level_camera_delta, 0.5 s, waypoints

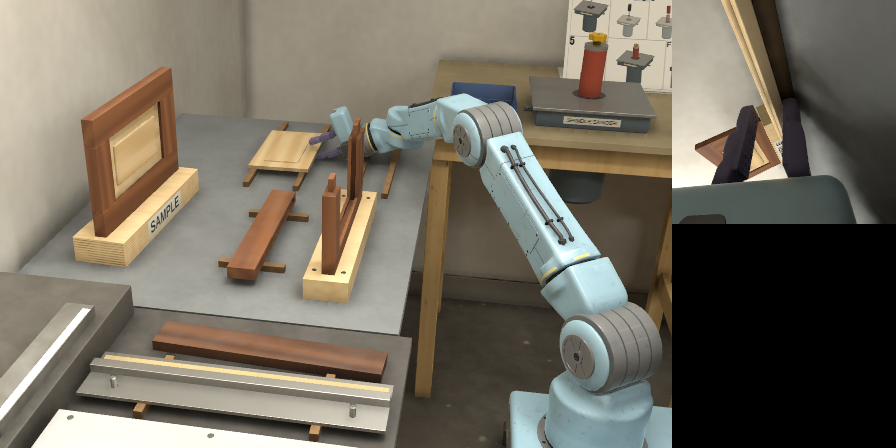R -23 667 1677, -91 38 17, 37 93 -6, 24. Base. Camera 1503, 1 44 90, 100 -2 0

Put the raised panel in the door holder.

R495487500500500500500 B500500500
